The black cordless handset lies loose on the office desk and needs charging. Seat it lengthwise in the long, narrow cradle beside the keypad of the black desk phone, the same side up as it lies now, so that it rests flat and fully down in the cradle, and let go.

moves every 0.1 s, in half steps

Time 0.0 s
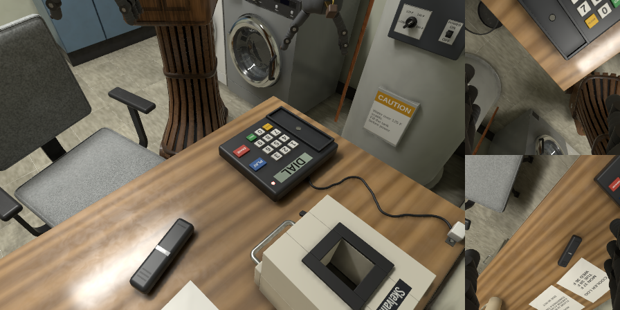C547 R437550389500600500600500494126t500425645i523574647m500574647r477574647e409521465 L552592432500600500400500506126t500576645i523426647m500426647r477426647e569508513

hold
Li500498499r500498499
Li500490495r500490495
Li500486493r500486493
Li500480489r500480489
Li500485491r500485491
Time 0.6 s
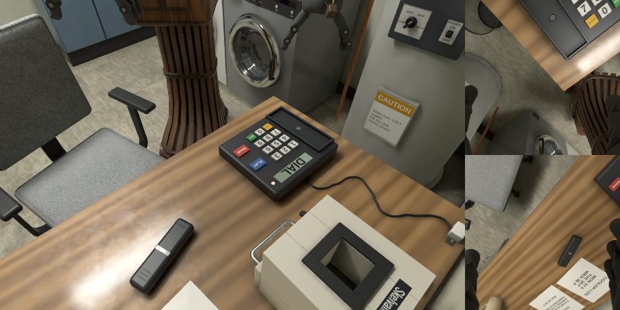C547 R437550389500600500600500494126t500425645i523574647m500574647r477574647e409521465 L552592432500600500400500506126t500576645i523412640m500426647r477412640e569508513

Li500487491r500487491
Li500491493r500491493
hold
Lt500499500m500501500
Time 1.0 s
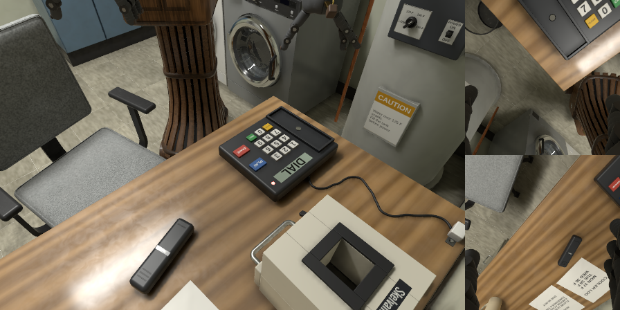C547 R437550389500600500600500494126t500425645i523574647m500574647r477574647e409521465 L552592432500600500400500506126t500576645i523398630m500426647r477398630e569508513

L500498500500484500500t500491500m500509500
L500498500500458500500t500488500m500512500
L500500500500432500500t500489500m500511500
L499500502500414500500t500491499m500511499
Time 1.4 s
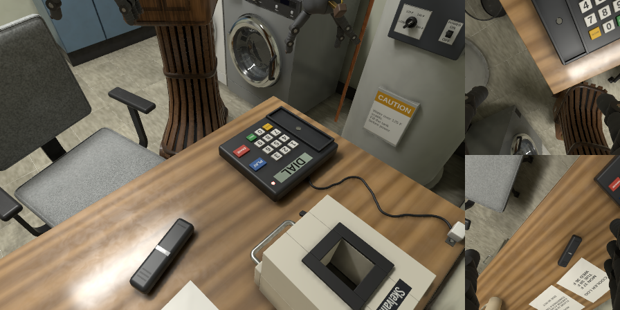C547 R437550389500600500600500494126t500425645i523574647m500574647r477574647e409521464 L552591432500600500403500476110t500565645i523398630m500438647r477398630e569508513

R499498502 L499500502500406500500t500493500m500511500
L500498500500402500500t500494500m500511500
L500498500500400500500t500494500m500510500
L500500500500402500500t500493499m500505500
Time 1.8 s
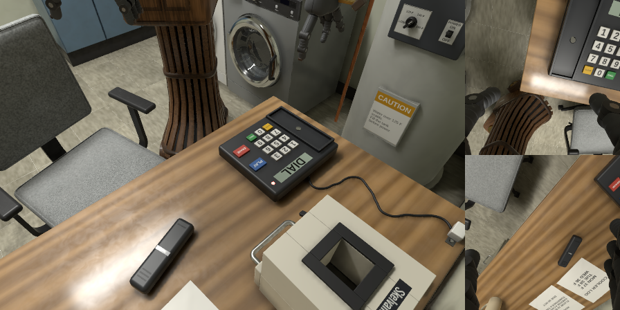C547 R437550389500600500600500494126t500425645i523574647m500574647r477574647e409521465 L552591432500600500444500417089t500557646i523398630m500451647r477398630e569508513

L499500502500402500500t500492499m500504500
L501500503500402500500t500492499
L502498501500402500500t500496500i500500499m500513499r500500499
L500498500500402500500t500499500i500499499m500501500r500499499
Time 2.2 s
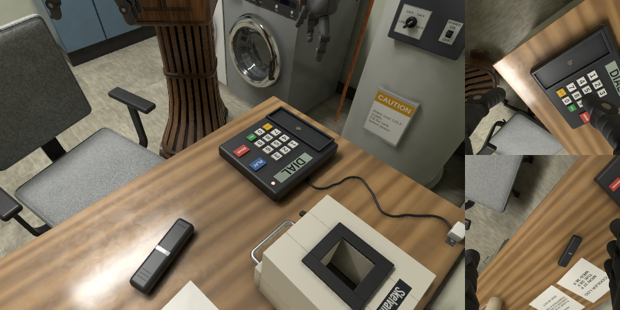C547 R437550389500600500600500494126t500425645i523574647m500574647r477574647e409521465 L552591432500600500516500401076t500550645i523399631m500457647r477399631e569508513

L499500502500402500500t500497500
L499500502500402500500i500496496r500496496
L500498500500402500500i500497497r500497497
L500498500502402501500i500497497r500497497
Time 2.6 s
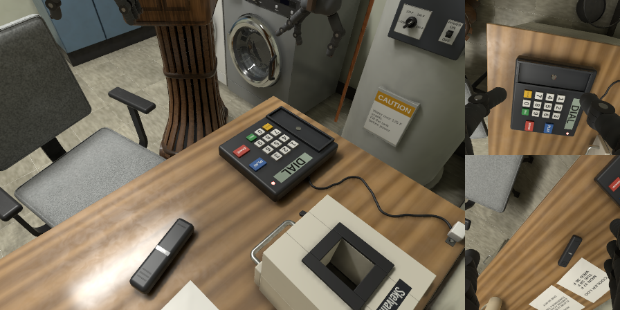C547 R437550389500600500600500494126t500425645i523574647m500574647r477574647e409521465 L552591432500600500573500431075t500548645i523400631m500456647r477400631e569508513

L500500500500400500500i500498498r500498498
L500500500500400500500
L500498500499404502500
L496500488493432510500
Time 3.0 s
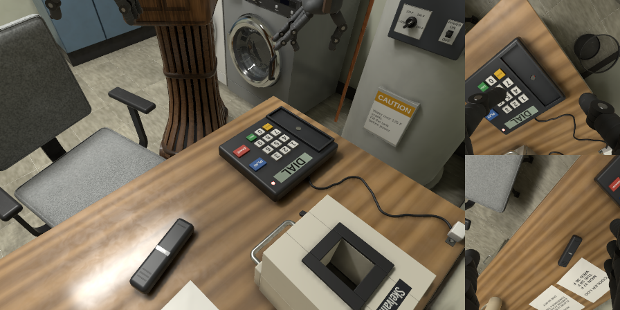C547 R437550389500600500600500494126t500425645i523574647m500574647r477574647e409521465 L552591432500600500600500509074t500547645i523401632m500455647r477401632e569508513

L490502472484464521500
L487504462480482527500
L485504461478488529500
L482504462478488529500
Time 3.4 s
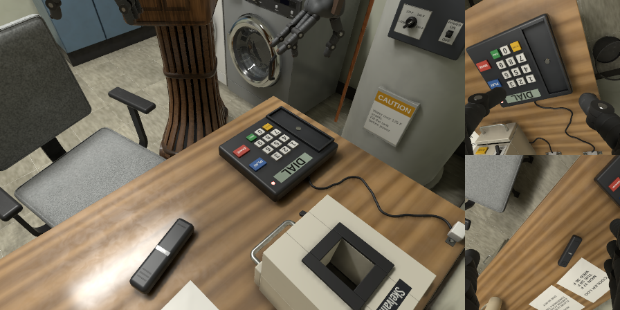C547 R437550389500600500600500494126t500425645i523574647m500574647r477574647e409521465 L549592425483597485594521527074t500547645i523401632m500455647r477401632e575516515

L479502462479488532500
L478502464481490533500
L478504464481490533500
L478506464483490532500
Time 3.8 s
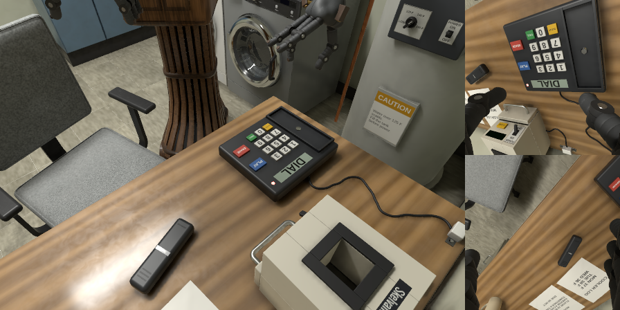C547 R437550389500600500600500494126t500425645i523574647m500574647r477574647e409521465 L543593416462587469583547530074t500547645i523401632m500455647r477401632e580526517

L479506467485490533500
L479506470484492535500
L481506471482492534500
L484510473483490532500
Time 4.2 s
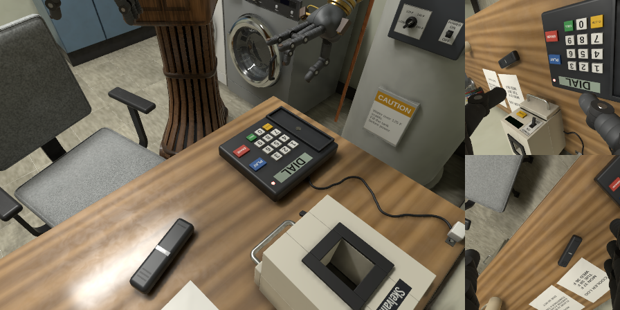C547 R437550389500600500600500494126t500425645i523574647m500574647r477574647e409521465 L539594408444571456566570528074t500547645i523401632m500455647r477401632e583535517

L483512475485488533500
L485512476483486532500
L487514477482484531500
L490514479482482531500e507566512
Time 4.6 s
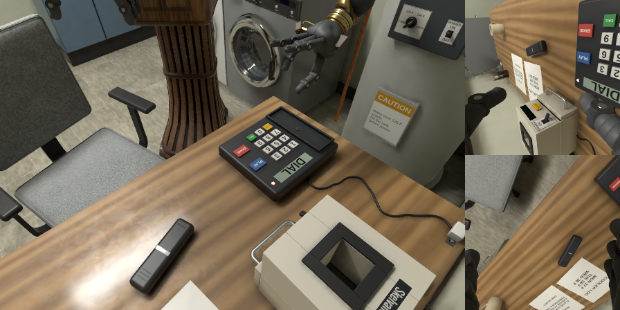C547 R437550389500600500600500494126t500425645i523574647m500574647r477574647e409521465 L535596403435549442544586524074t500547645i523401632m500455647r477401632e585547519

L493514481483482529500e506570516
L494512484486482524500e504562515
L492510487488482521500e502536508
L492508490488482518500e501512503
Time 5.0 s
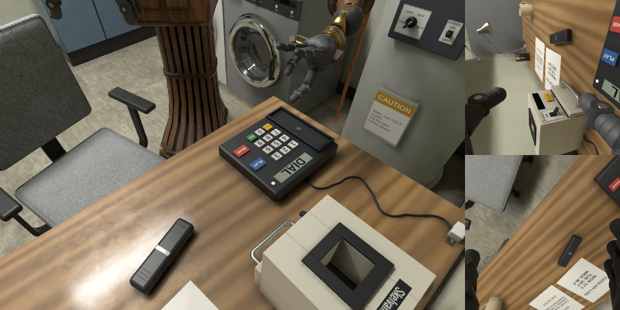C547 R437550389500600500600500494126t500425645i523574647m500574647r477574647e409521465 L534599399436530429524595518074t500547645i523401632m500455647r477401632e586559522

L496508492489482517500e501510503
L494508494492480516500e499536512
L494508494492480516500
L491504492492476519500
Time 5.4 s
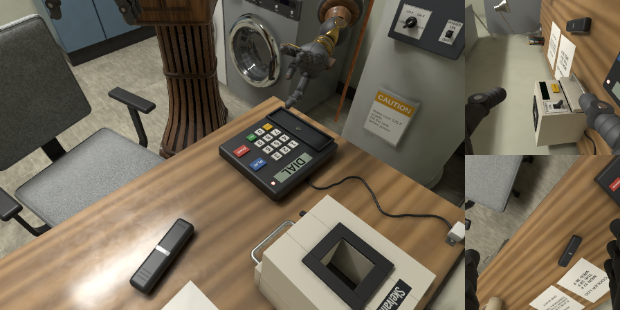C547 R437550389500600500600500494126t500425645i523574647m500574647r477574647e409520465 L533601397445517418509599514074t500547645i523401632m500455647r477401632e586567524

L489502488493472522500
L481498485494470523500
L476494482497470522500
L474490478499474523500
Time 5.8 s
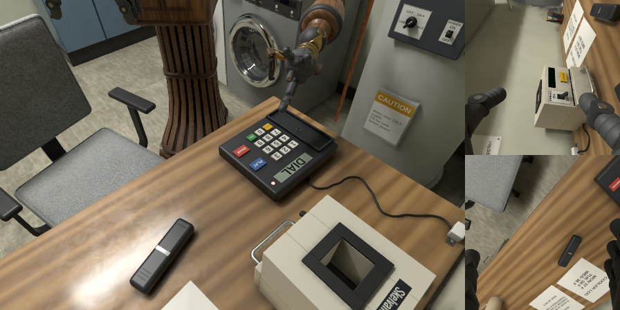C547 R437550389500600500600500494126t500425645i523574647m500574647r477574647e409520465 L530600393462505408490599510074t500547645i523401632m500455647r477401632e580591528

L472488474503480524500
L467484466505482525500
L461476455507482529500
L455474441512486532500
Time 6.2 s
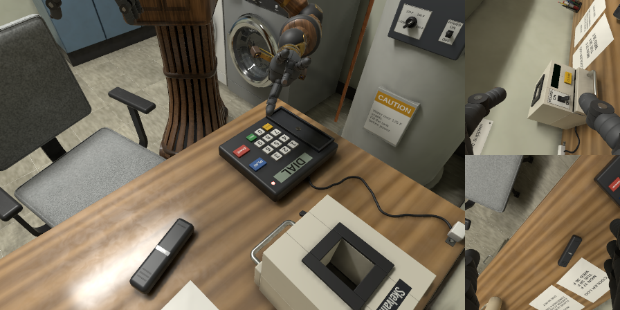C547 R437550389500600500600500494126t500425645i523574647m500574647r477574647e409520465 L523597385475503403469594511074t500547645i523401632m500455647r477401632e563617521

L453472430514490533500
R500500500 L451474422517494533500
L449478418518498534500
L446482416518502534500
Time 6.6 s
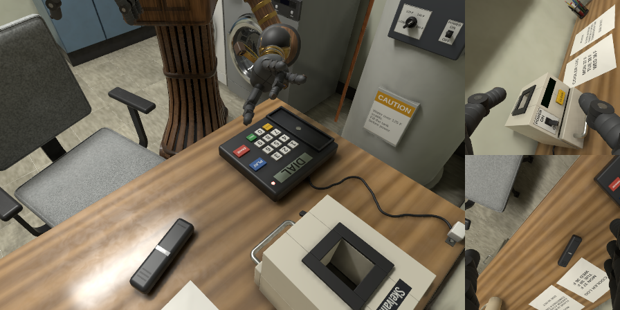C547 R437550389500600500600500494126t500425645i523574647m500574647r477574647e409520465 L512591368478509403445581519074t500547645i523401632m500455647r477401632e537629498

L442486414519502532500
L439490414522502532500
L437494415523504530500
L434500418526504527500
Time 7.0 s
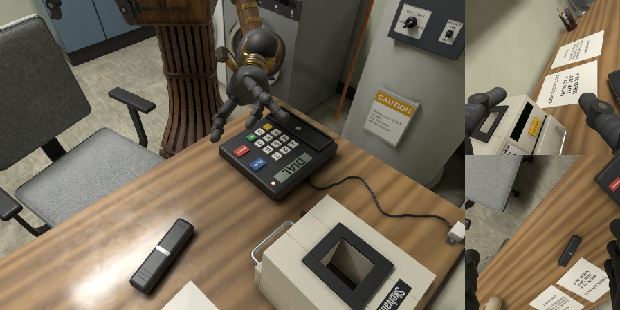C547 R437550389500600500600500494126t500425645i523574647m500574647r477574647e409520465 L498589349472518406428562533074t500547645i523401632m500455647r477401632e517623477

L432504421527502528500
L431510427528502526500
L429514434529502524500
L429520441532500521500
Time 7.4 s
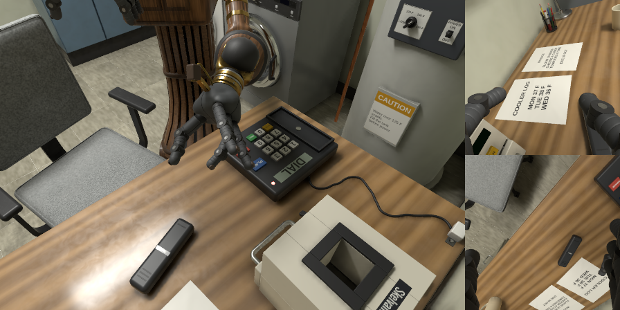C547 R437550389500600500600500494126t500425645i523574647m500574647r477574647e409520465 L481591333464531412420538546074t500547645i523401632m500455647r477401632e503610462

L429528448533498519500
L435534457534496518500
L444536468532494517500
L457534478527494511500
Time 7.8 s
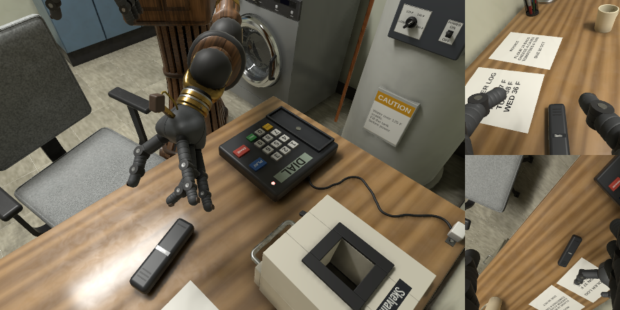C547 R437550389500600500600500494126t500425645i523574647m500574647r477574647e409520465 L466597323460546421415514551074t500547645i523401632m500455647r477401632e493593452

L469528489522494507500
L483518496514496504500
L496508499
hold
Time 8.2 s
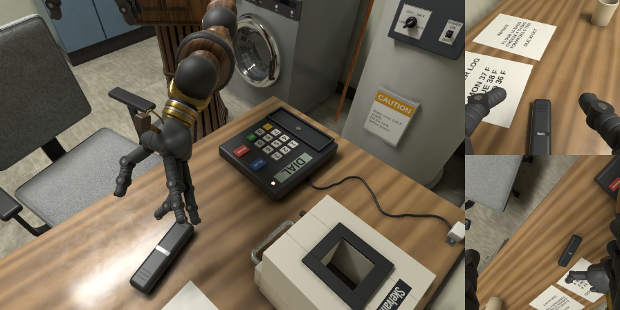C547 R437550389500600500600500494126t500425645i523574647m500574647r477574647e409521465 L461602322460553425414505550074t500547645i523401632m500455647r477401632e490586449

hold
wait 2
R499502502e500504500 L502502501
R500512500e500514500 L502512501e500514500
R500524500e500526500 L500526500e500526500
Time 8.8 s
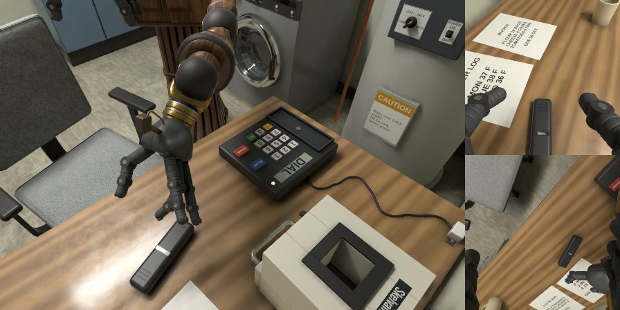C547 R437551389500600500600500494126t500425645i523574647m500574647r477574647e409522465 L461603322460553425414506550074t500547645i523401632m500455647r477401632e490587449

R500538500e501526506 L500538500e500536500
R499548502e501518513 L500548500e500544500
R501548503e502528508 L500548500e500544500
R501546503e502542501 L500544500e500544500
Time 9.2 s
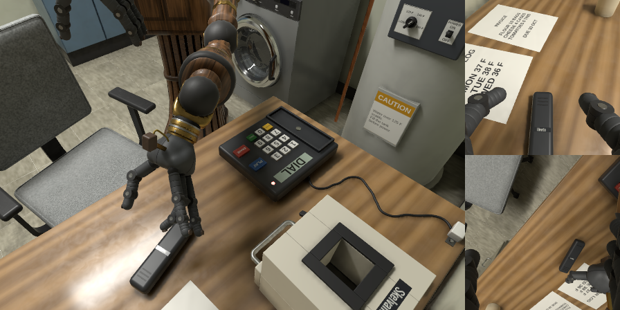C547 R437561389500600500600500494126t500425645i523574647m500574647r477574647e409528466 L461614321460553425414505550074t500547645i523401632m500455647r477401632e490596450

R500544500e500546500 L500542500e500544500
R500544500e500544500 L500546500e499546502
R499542502e500544500 L499542502e500546500
R499542502e500544500 L499540502e500544500
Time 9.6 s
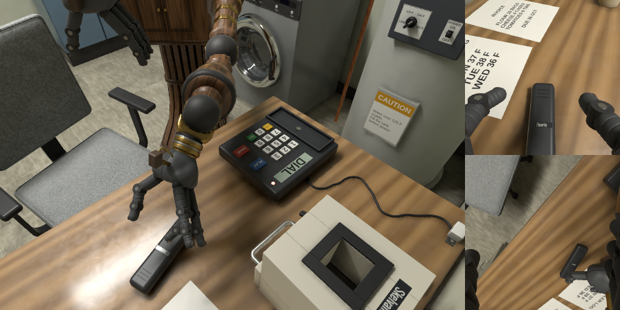C547 R437571389500600500600500494126t500425645i523574647m500574647r477574647e409538466 L461624321460553425414506550074t500547645i523401632m500455647r477401632e490606450

R499544502e500544500 L500542500e500544500
R500544500e500544500 L500544500e500544500
R500542500e500544500 L502542501e500544500
R501538503e500542500 L502538501e500544500
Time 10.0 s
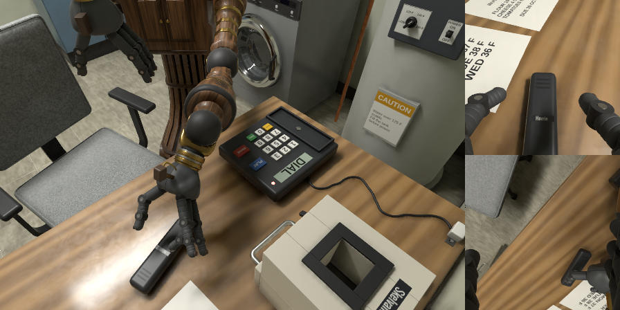C547 R437581389500600500600500494126t500425645i523574647m500574647r477574647e409548466 L461633321460553425414506550074t500547645i523401632m500455647r477401632e490616450

R501528503e499562490 L500526500e500538500
R501512503e499544490 L499512502
Re501514496
R499496502 L499498502
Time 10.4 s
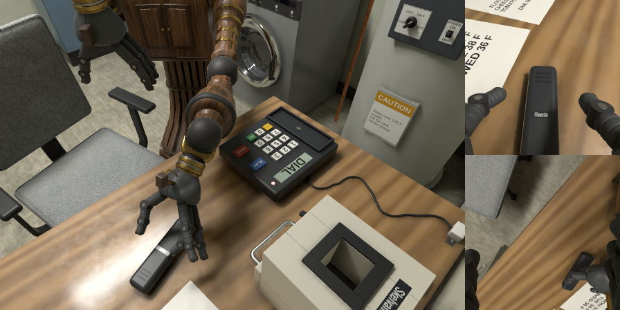C547 R437585389500600500600500494126t500425645i523574647m500574647r477574647e409556465 L461637321460553425414506550074t500547645i523401632m500455647r477401632e490621449

hold
R501502498 L503502499
Lt500499500m500501500
L502510501m500502500
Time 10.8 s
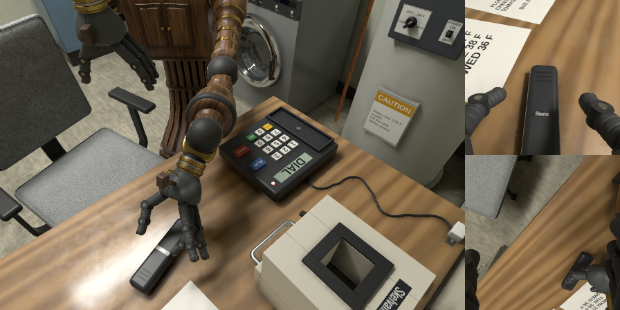C547 R437585389500600500600500494126t500425645i523574647m500574647r477574647e409557464 L461637321460553425414506550074t500547645i523401632m500455647r477401632e490621449

R499498502e499490504 L501528503t500489500i500498499m500516499r500498499
Re499488504 L502544501500498500500t500496500i500497497m500504500r500497497
L502554501t500495500m500504500
L500550500m500503500
